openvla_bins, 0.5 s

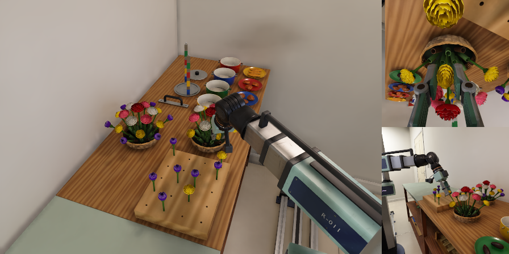R 100 30 1031, -7 38 92, -99 11 -12, 22. Camera 773, 1 -77 -64

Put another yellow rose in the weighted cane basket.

126 133 147 128 128 128 54
